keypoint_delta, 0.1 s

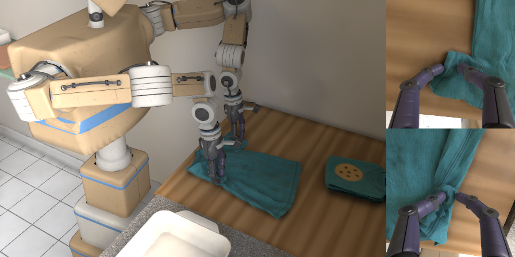R 78 786 854, 19 98 -8, -37 0 -93, 15, tips 0 -16 146, 0 15 147. L 161 803 1062, 19 98 -8, -37 0 -93, 21, tips 0 19 146, 0 -19 147. Base. Camera 1720, 0 58 81, 100 0 0

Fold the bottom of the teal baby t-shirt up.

R501499503496501492502501507t500504500i500495500 L499501498504499509498499492t500495500i500505500 B500500500
